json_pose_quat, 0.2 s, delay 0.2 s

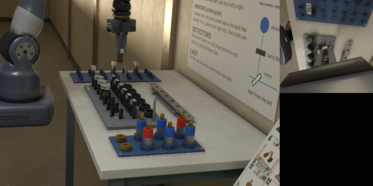R 444 122 160, 1 0 -100, 93 38 1, 15. Base. Camera 37 -1519 505, 28 91 -29, 96 -27 6
{"arm": {"position": [0.444, 0.122, 0.160], "rotation": [0.003, 0.558, 0.830, 0.003], "gripper": 0.015}, "base": [0.000, 0.000, 0.000]}

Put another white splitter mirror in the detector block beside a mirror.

{"arm": {"position": [0.409, 0.027, 0.161], "rotation": [0.004, 0.495, 0.869, -0.002], "gripper": 0.000}}
